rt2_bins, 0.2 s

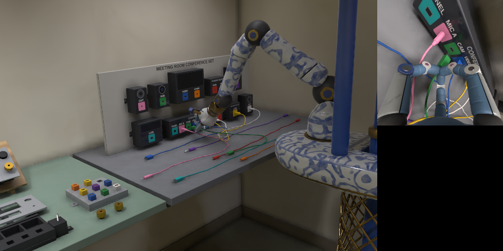R 670 77 50, 76 -8 -65, 22 -90 38, 0, tips 0 -9 133, 5 3 131, -8 6 134. Base. Camera -556 1262 526, 71 -65 -26, -69 -73 -5

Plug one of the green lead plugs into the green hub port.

0 132 128 124 128 128 130 252 128 128 128 128 128 128 128 128 128 128 128 128
